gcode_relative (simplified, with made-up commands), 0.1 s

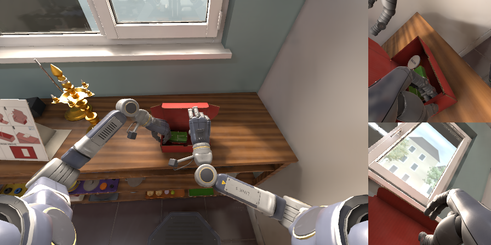R 491 -34 215, 92 8 -38, 37 3 93, 31, tips 15 24 124, 23 70 125, 6 70 125, -10 40 66, -21 39 60. L 471 107 65, 0 3 -100, -4 100 3, 3, tips 15 -36 124, 25 -54 126, 8 -54 124, -10 -43 56, -22 -42 51. Base. Head 0 50. Camera 111 1 632, 64 0 -77, 0 -100 0

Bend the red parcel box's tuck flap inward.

T2 G91 G1 X0.0 Y0.0 Z0.0 A0.0 B0.0 C0.0 S0.0
